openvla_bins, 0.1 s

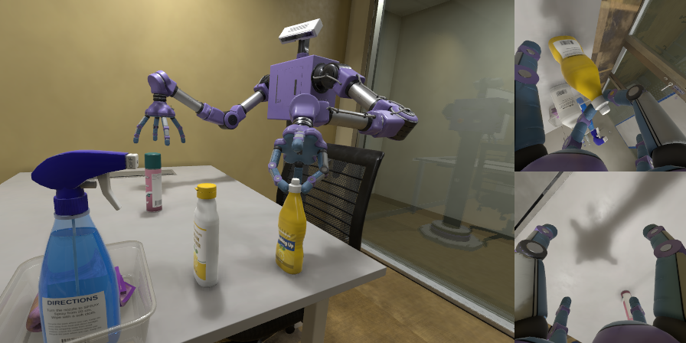R -467 -153 1203, -6 98 20, 58 20 -79, 195, tips 0 -110 179, 109 0 179, 0 109 179, -109 0 179. L 90 35 583, -19 80 -58, 98 9 -19, 23, tips 0 21 178, 131 0 168, 0 -22 178, -131 0 168. Camera 353, 6 -98 -20

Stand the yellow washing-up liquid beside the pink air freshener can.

128 128 128 128 128 128 255 128 128 128 128 128 128 128 128 128 128 128 128 128 126 128 128 128 128 11 128 128 128 126 128 129 128 128 128 130 128 129
